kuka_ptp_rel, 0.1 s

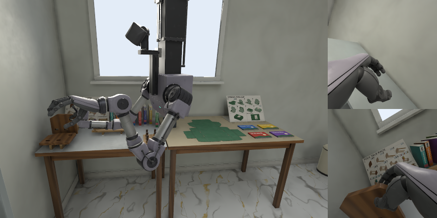R joints 28 9 71 -62 -78 145, 607 -513 973, 70 -56 -44, -59 -81 8, 40, tips 15 19 124, 23 74 125, 5 74 126, -11 40 66, -27 38 59. L joints 31 12 132 5 -74 -1, 577 315 1222, 78 12 -61, -62 12 -77, 49, tips 15 -15 124, 23 -79 126, 5 -79 125, -14 -80 122, -35 -80 110. Torso joints 419. Base. Camera 476 999 1438, -39 -88 -28, -92 40 2

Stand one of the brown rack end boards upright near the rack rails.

R: PTP_REL {A1 0.91, A2 0.55, A3 2.31, A4 4.25, A5 -2.48, A6 -6.42}
R: GRIP(40.2)
L: GRIP(49.3)
